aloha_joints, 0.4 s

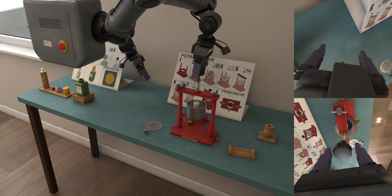R joints 49 138 -60 125 -67 34 1, 166 -558 1170, 9 18 -98, -100 1 -9, 64. L joints 65 0 -80 102 -82 -42 141, 372 -160 1009, 29 -36 -89, -65 -76 9, 94. Torso joints 501. Base. Camera -784 -886 1549, 76 47 -45, 52 -86 -2
[1.132, 0.005, -1.397, 1.780, -1.435, -0.737, 2.456, 1.00, 0.862, 2.417, -1.043, 2.177, -1.165, 0.600, 0.020, 0.68, 0.501, 0.000, 0.000, 0.000]

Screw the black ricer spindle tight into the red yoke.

[1.133, 0.005, -1.397, 1.780, -1.434, -0.736, 2.456, 1.00, 0.780, 2.413, -0.938, 2.256, -1.205, 0.476, 0.022, 0.68, 0.501, 0.000, 0.000, 0.000]
